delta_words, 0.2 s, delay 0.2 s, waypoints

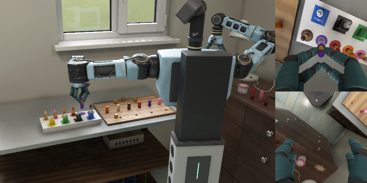R 458 430 1686, 0 100 0, -88 0 48, 112, tips 19 -66 131, 19 66 131, -19 66 131, -19 -66 131. L -306 659 1538, 1 100 0, -71 0 -71, 8, tips 19 12 130, 19 -12 130, -19 -5 128, -19 5 128. Base. Camera 1552, 1 36 93, 100 -3 0

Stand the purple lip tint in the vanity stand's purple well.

R right 0 tipaway 0r500500500 L left 2 down 23 near 2 tipaway 0 close 8t500484493i500525486m500519488r500481488 B500500500
